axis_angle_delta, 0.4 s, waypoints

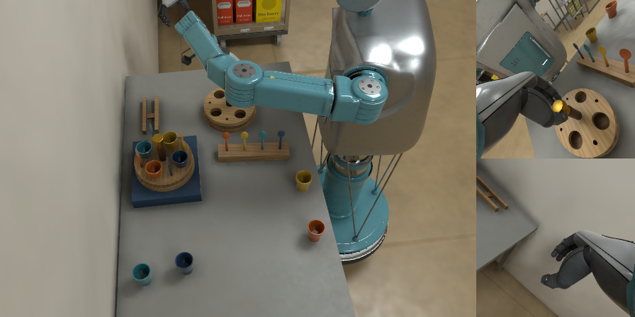R 673 -255 138, -1 0 -100, 95 32 -1, 44, tips 15 17 125, 21 76 126, 5 76 125. L 448 34 139, 0 0 -100, 100 -3 0, 26, tips 16 -26 124, 21 -68 125, 4 -67 124. Base. Camera 274 1056 1170, 9 -58 -81, -99 -12 -2

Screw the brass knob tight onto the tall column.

right position: 0.0 0.0 0.0; gripper: 4.5; thumb: 0.0 0.0 0.0; index: 0.0 0.0 0.0; middle: 0.0 0.0 0.1
left position: 0.0 0.0 -0.1; rotation: 0.00 0.00 1.00 25.6; gripper: 3.3; thumb: 0.0 0.3 0.0; index: 0.0 -0.4 0.0; middle: 0.0 -0.3 0.0
base: 0.0 0.0 0.0
